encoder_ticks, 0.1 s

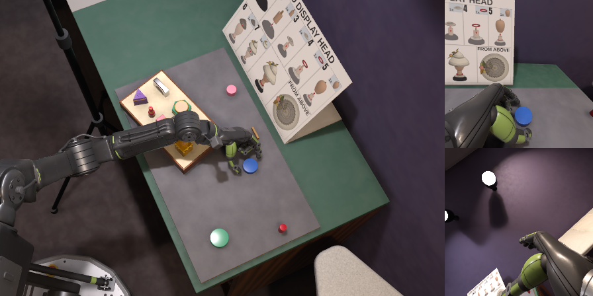R joints 22 21 11 141 -116 64 -108, 404 -117 411, 19 98 -3, 95 -18 28, 96, tips 15 -12 123, 21 106 124, 4 106 125, -13 107 122, -28 104 102. L joints 15 32 16 81 40 -54 37, 570 472 35, 45 -46 -76, -71 -71 0, 38, tips 15 -10 124, 15 -81 125, 7 -44 74, -10 -40 66, -21 -39 60. Torso joints 449. Base. Camera 511 -65 1486, -1 36 -93, 99 12 3
2303,2282,2168,3655,730,2772,815,96,15,-12,123,21,106,124,4,106,125,-13,107,122,-28,104,102,2221,2416,2228,2969,2508,1429,2471,38,15,-10,124,15,-81,125,7,-44,74,-10,-40,66,-21,-39,60,449,0,0,2048

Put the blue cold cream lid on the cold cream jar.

2303,2282,2169,3656,730,2772,816,96,15,-12,123,21,106,124,4,106,125,-13,107,122,-28,104,102,2223,2408,2222,2959,2501,1442,2469,32,15,-14,124,15,-76,125,7,-44,74,-10,-40,66,-21,-39,60,449,0,0,2048
